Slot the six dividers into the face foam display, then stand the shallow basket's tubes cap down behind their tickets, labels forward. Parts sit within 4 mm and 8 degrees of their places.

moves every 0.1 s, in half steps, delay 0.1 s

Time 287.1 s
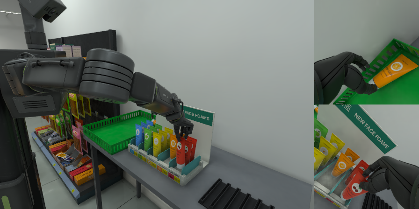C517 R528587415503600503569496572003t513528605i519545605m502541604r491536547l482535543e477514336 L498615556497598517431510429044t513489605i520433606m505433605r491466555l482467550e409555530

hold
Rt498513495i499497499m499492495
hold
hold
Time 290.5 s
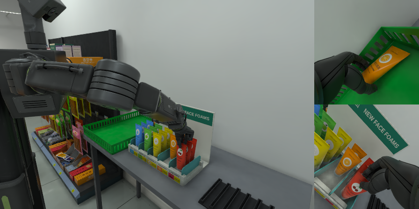C517 R529596417503600504561495579003t513529604i519545605m505543605r491536547l482535543e479519340 L499629557504597524428520433044t513489605i520432606m505432606r491466555l482467550e410561525

hold
hold
R497496501
R497492501
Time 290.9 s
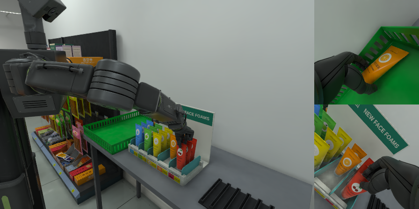C517 R529596417503600504561495579003t513529604i519545605m505543605r491536547l482535543e479519340 L499630557504597523428519433044t513489605i519432606m505432605r491466555l482467550e410561525

R496488499 Lm499500500
R494486501502498501500
R493488500t498512496i500495498m500491495
R493492500503498499500
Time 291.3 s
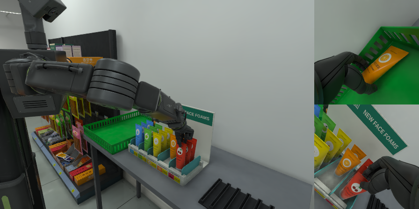C517 R529595418503600504560495579003t512529604i519545605m505543605r491536547l482535543e479519339 L499630557504597523428519433044t513489605i519432606m505432605r491466555l482467550e410561525

Lm501501501
Ri499498499
R497498501 Lm501501500
Rt500513496m497490495
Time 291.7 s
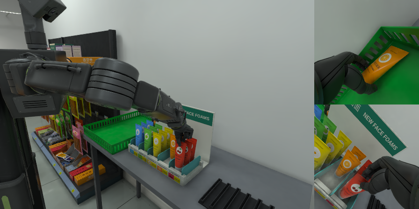C517 R528594418503600505560494580003t511528604i520544605m507543605r491536547l482535543e479519339 L499630557504597523428519433044t513489605i519432606m505433606r491466555l482467550e410561525

hold
hold
hold
Rt501513495m497490493
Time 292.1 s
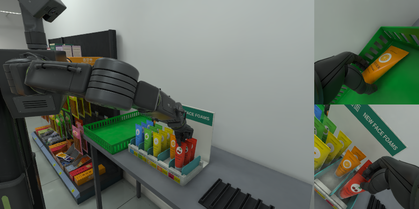C517 R528594418503600505560494580003t511528604i520544605m507542606r491536547l482535543e479519339 L499630557504597523428519433044t513489605i519432606m506433605r491466555l482467550e410561525

R494498501
hold
Rt501514496m499492496
hold
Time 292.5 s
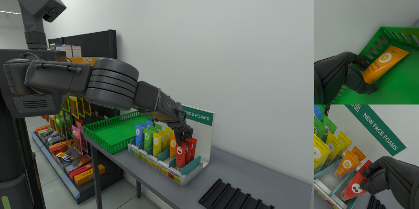C517 R528594418503600505560494580003t512528604i520545605m505542604r491536547l482535543e479519339 L499630557504597523428519433044t513489605i519432606m506433605r491466555l482467550e410561525

hold
hold
R497502501502496501500
R498506499
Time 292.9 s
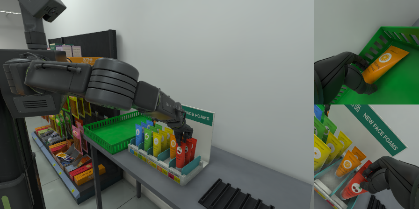C517 R528594418503600505560494580003t512529604i520545605m504542605r491536547l482535543e479519339 L499630557504597523428519433044t513489605i519432606m506433605r491466555l482467550e410561525

R498510499502496501500
R498510499
R496508499
hold
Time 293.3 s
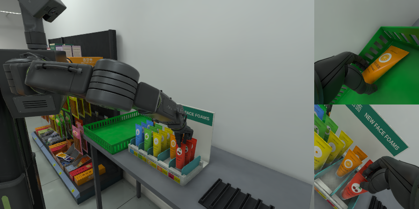C517 R528596418502600506558494581003t512529604i520545605m504542605r491536547l482535543e479519339 L499630557504597523428519433044t513489605i519432606m506433605r491466555l482467550e410561525

hold
hold
hold
Rt501507498i500498499m500496498 L498500499t500495500i500505500m500505500
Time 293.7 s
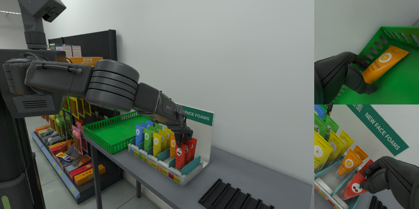C517 R528596418502600506558494581003t512529604i520545605m504542605r491536547l482535543e479520339 L499630557504597523428519433044t513489605i519432606m506433605r491466555l482467550e410561525

R497500498t500499500i500499500m500499500
R495500497i500501500m500501500 L497500501t500495500i500505500m500505500
R493500495t500499500i500502500m500502500 L497500501t500500499i500501499m500505500
R493500495t500499500i500503500m500503500 Lt500499500i500502500m500501500
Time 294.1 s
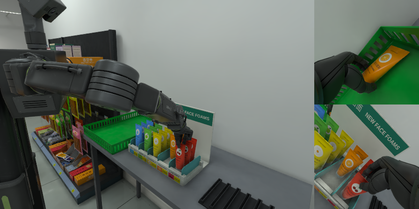C517 R528596418502600506558494581006t512526605i520546605m504543605r491536547l482535543e479520339 L499630557504597523428519433037t513486605i520436606m506438605r491466555l482467550e411561524

R493500495t500498500i500503500m500503500 Lt500490498i500505499m500503499r500500499l500500499
Rt500497500i500503500m500503500 Lt501481497i500509499m499506498r500500497l501500498
Rt500499500i500503500m500506500r500499502l500500501 Lt502477494i499511498m499509497
Rt501501500m501505500r500499503l501498504 Li499511498l501499498
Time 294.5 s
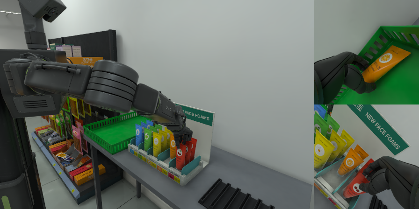C517 R527596417502600506558494581011t512524605i520550605m504547605r491536547l482535543e479520338 L499630557504597523428519433034t512484605i520437605m505439605r491466554l482467549e411561524

Rt501502500i500502500m501504500l500499503 Lt502479495i499513498m500511497r500500498l501500498
Rm501502500r500499505l501498503 Lr500500498
Rl501498503 Lr500500498l500500498
R494490498t500495500i500506500m501506500r500499504l501499503 L498490499
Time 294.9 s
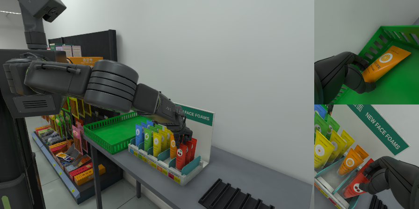C517 R527596417502600506558494581013t513526605i520552605m505552605r491534552l482533547e479520338 L499630557504597523428519433033t512484604i520437606m505439605r492466551l483467546e411561524

R492476494t500491500i500510500m501510500r500500502 L497474498r500500498l500500498
R485454497502502501500r500500502 L497450498
R477432508501508503500m500505500l500500501e494468488 L497426498e484470533
R468428532502518508500e501466506 L495406497499500497500t503478494i498512497r500499498l500499499e480462540
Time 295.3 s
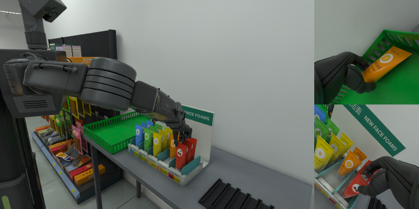C517 R526591417501600507559494581030t512518605i520561605m506561605r491534555l482533549e478518336 L499625557504597523428519433033t512484604i520437606m505439605r492466549l482467544e409560526

R459442562501528516500e517472536 L491394492499500494500
R455460583501536520500 L482400480494498488500
R452472593501540523500 L471420465489496478500
R453476596501542523500 L461444451483494469500
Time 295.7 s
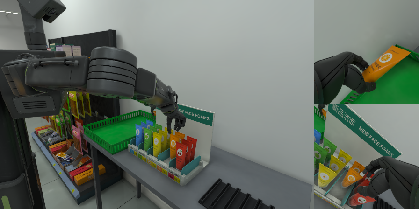C517 R519582427493600507572500570032t512517605i520562605m505562605r491534556l482532550e479513340 L498608555509597522430522432033t513484604i519437605m505440605r492465548l482466544e404554534

R450476597501542523500 L457462443482494463500
R450474597501542523500e527488592 L455472439481494460500
R450476597501544523500e522484598 L455478439480492459500
R451476595501544523500e516484599 L455482439480492459500
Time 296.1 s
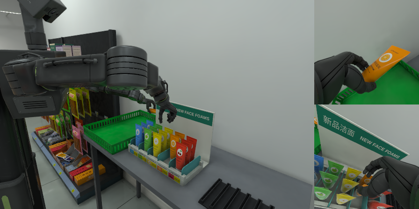C517 R509577446480597512588512547032t512517605i520562605m505562605r491534556l482532550e485511358 L490601544532594512439530426033t513484604i519437605m505440605r492465548l482466543e388554539

R451478595501542523500e511488600 L456484438480492459500
R449476594501542523500 L456482438480494459500
R449476594501542523500 L456482438480494459500
R450476592501542523500 L456482438481494460500
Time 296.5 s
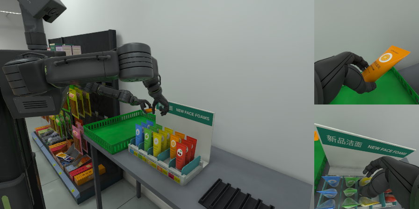C517 R502574461472594517594523526032t512517605i520562605m505562605r491534556l482532550e486509371 L484598535551586504449534421033t513484604i519437605m505440605r492465548l482466543e380556539

R450476592502542521500 L456482438481494460500e459514493
R450476592502542521500 L457482436481494460500e462516491
R450478592502542521500 L459482437480494459500e466520486
R449478591503542524500e471498602 L459482437480492459500t501479494r500499499l500499499e467526482
